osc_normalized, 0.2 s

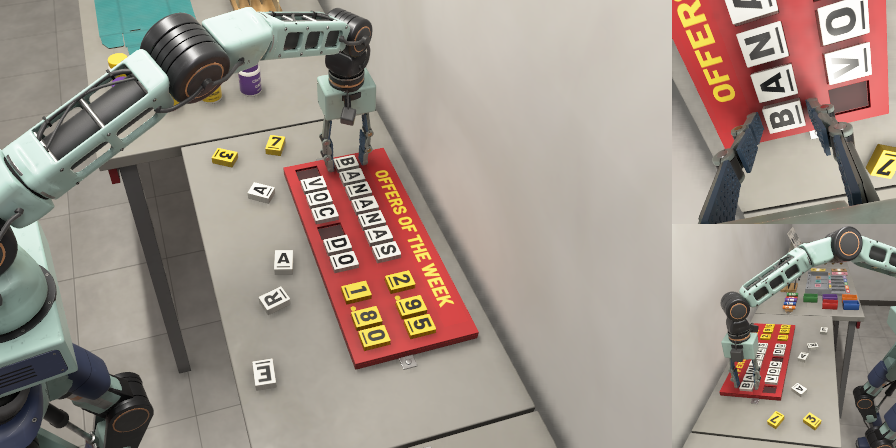R 664 202 42, 1 0 -100, -99 12 -1, 56. Base. Camera 208 -770 1007, 28 62 -73, 91 -41 0

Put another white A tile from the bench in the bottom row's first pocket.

[0.000, 0.000, 0.006, 0.000, 0.000, 0.000, 0.19, 0.000, 0.000, 0.000]
